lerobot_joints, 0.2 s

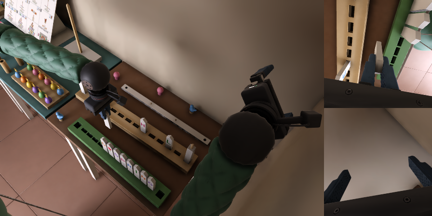R joints 14 11 11 137 14 -80 41, 704 -355 499, 95 -1 -32, -21 -77 -61, 110. L joints 49 42 -79 123 55 -91 -11, 542 98 154, 1 -1 -100, -100 -3 -1, 11. Torso joints 900. Camera 257 -351 919, 47 33 -82, 63 -78 5
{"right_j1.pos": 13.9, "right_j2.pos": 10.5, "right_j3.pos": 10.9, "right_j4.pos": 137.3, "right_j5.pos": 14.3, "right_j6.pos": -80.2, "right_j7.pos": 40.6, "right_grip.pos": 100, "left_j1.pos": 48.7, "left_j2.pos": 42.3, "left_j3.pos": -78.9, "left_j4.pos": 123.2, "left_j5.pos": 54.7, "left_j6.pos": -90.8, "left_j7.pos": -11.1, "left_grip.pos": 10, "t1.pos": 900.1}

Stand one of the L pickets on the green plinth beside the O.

{"right_j1.pos": 13.9, "right_j2.pos": 10.5, "right_j3.pos": 10.9, "right_j4.pos": 137.3, "right_j5.pos": 14.3, "right_j6.pos": -80.1, "right_j7.pos": 40.6, "right_grip.pos": 100, "left_j1.pos": 46.4, "left_j2.pos": 41.8, "left_j3.pos": -80.7, "left_j4.pos": 126.5, "left_j5.pos": 51.6, "left_j6.pos": -91.7, "left_j7.pos": -8.2, "left_grip.pos": 0, "t1.pos": 900.3}
